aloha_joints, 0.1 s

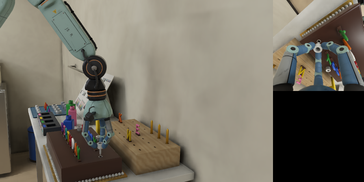R joints 18 23 118 2 32 -137, 417 -137 113, 5 -2 -100, -46 89 -4, 17, tips 0 -18 146, 14 8 146, -13 7 146. Torso joints 315. Base. Camera 175 -924 433, 42 89 -17, 91 -42 2
[0.312, 0.406, 2.054, 0.041, 0.552, -2.398, 0.12, 0.000, -0.018, 0.146, 0.014, 0.008, 0.146, -0.013, 0.007, 0.146, 0.315, 0.000, 0.000, 0.000]

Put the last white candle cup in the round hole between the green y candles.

[0.303, 0.424, 2.055, 0.027, 0.533, -2.379, 0.01, 0.000, -0.014, 0.144, 0.009, 0.005, 0.144, -0.009, 0.003, 0.143, 0.315, 0.000, 0.000, 0.000]
